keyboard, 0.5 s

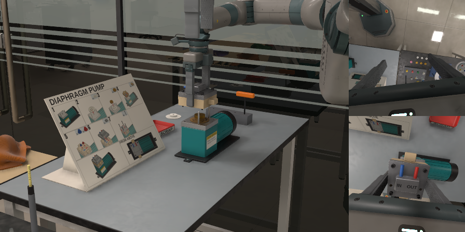R 80 436 1601, 0 100 0, 51 0 86, 96. L 47 107 904, 0 100 0, -24 0 -97, 128. Base. Camera 640, 0 30 96, 100 0 0

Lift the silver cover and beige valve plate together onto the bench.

R> a51 f38 s86 x10 L> a1 f1 s1
